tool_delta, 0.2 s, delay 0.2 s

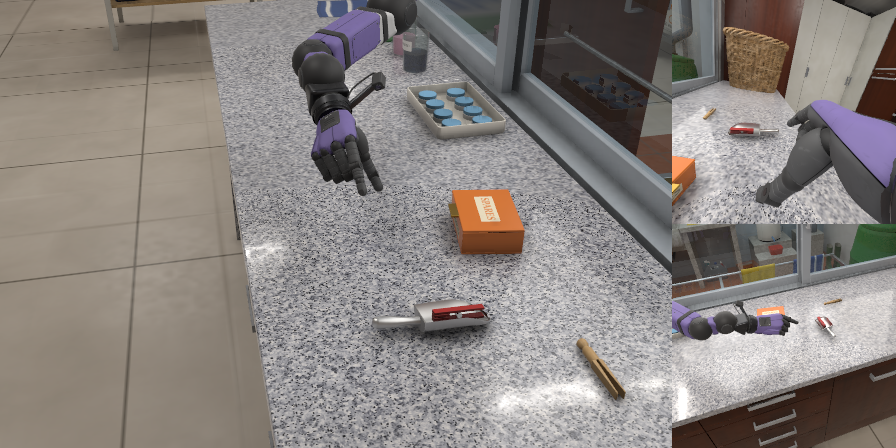R 40 532 977, 43 78 -46, -25 -39 -89, 65, tips 15 -10 122, 16 103 119, 6 37 87, -9 32 79, -18 32 70. Base. Camera 1564, -1 52 85, 100 2 0

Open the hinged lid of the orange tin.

R557461546500521509500t500500500i500500500m500500500r500500499l500500500 B500500500
